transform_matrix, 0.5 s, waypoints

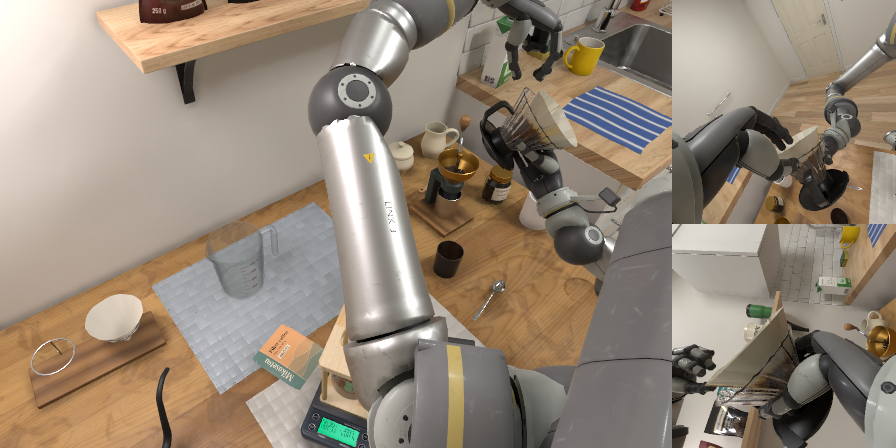R 630 39 449, 25 75 61, 97 -20 -15, 65, tips 11 -2 105, 17 79 105, 3 72 106, -10 71 102, -23 75 91. L 624 63 559, -15 -11 -98, -8 99 -10, 18, tips 13 -24 104, 20 -54 105, 5 -55 105, -8 -34 55, -18 -33 50. Camera -49 266 894, 69 8 -72, 14 -99 2
right matrix: -0.013 0.968 0.250 0.630 -0.632 -0.202 0.748 0.039 0.775 -0.148 0.615 0.449; gripper: 0.065; thumb: 0.011 -0.002 0.105; index: 0.017 0.079 0.105; middle: 0.003 0.072 0.106; ring: -0.010 0.071 0.102; little: -0.023 0.075 0.091
left matrix: -0.986 -0.076 -0.147 0.624 -0.060 0.992 -0.109 0.063 0.155 -0.098 -0.983 0.559; gripper: 0.018; thumb: 0.013 -0.024 0.104; index: 0.020 -0.054 0.105; middle: 0.005 -0.055 0.105; ring: -0.008 -0.034 0.055; little: -0.018 -0.033 0.050

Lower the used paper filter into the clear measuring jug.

right matrix: -0.013 0.968 0.250 0.630 -0.632 -0.201 0.748 0.039 0.774 -0.148 0.615 0.450; gripper: 0.050; thumb: 0.015 0.023 0.106; index: 0.017 0.057 0.105; middle: 0.004 0.063 0.105; little: -0.025 0.077 0.090
left matrix: -0.999 0.033 0.005 0.629 0.033 0.989 0.142 0.023 0.000 0.142 -0.990 0.549; gripper: 0.019; index: 0.020 -0.055 0.105
